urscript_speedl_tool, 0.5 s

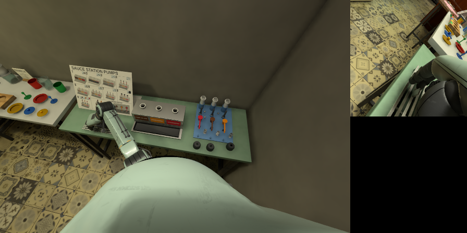R -469 811 455, 2 99 13, -100 1 7, 115, tips 19 -14 147, 27 126 149, 6 127 149, -16 125 145. Base. Head -8 56. Camera 845, 0 83 56, 100 0 0

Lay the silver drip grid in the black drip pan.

speedl(in_tool([0.000, 0.000, 0.000, 0.00, 0.00, 0.00]), a=5)
rq_move(34)
set_thumb([0.000, 0.017, 0.003])
set_index([0.000, -0.005, -0.001])
set_middle([0.000, 0.004, -0.003])
set_ring([0.000, 0.002, 0.001])
set_base([0.000, 0.000, 0.000])
set_head([0.00, 0.00])
